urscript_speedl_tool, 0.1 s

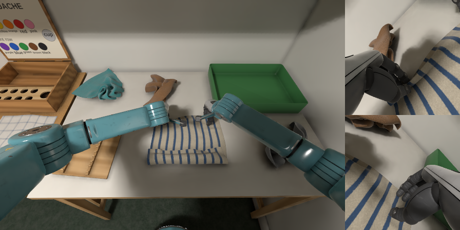R 151 572 429, 0 100 0, -1 0 100, 25, tips 15 27 124, 21 67 125, 4 67 125. L -35 581 423, 0 100 3, 1 3 -100, 0, tips 15 -43 122, 22 -55 125, 4 -53 124. Base. Head 0 52. Camera 596, 0 78 62, 100 0 0

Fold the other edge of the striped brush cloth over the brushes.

speedl(in_tool([0.001, 0.012, 0.008, 0.00, 0.00, 0.00]), a=5) # right
rq_move(169) # right
set_thumb([0.000, 0.027, 0.000]) # right
set_index([0.000, -0.019, 0.000]) # right
set_middle([0.000, -0.022, 0.000]) # right
speedl(in_tool([0.000, 0.000, 0.000, 0.00, 0.00, 0.00]), a=5) # left
rq_move(255) # left
set_thumb([0.000, 0.000, 0.000]) # left
set_index([0.000, 0.000, 0.000]) # left
set_middle([0.000, 0.000, 0.000]) # left
set_base([0.000, 0.000, 0.00])
set_head([0.00, 0.00])
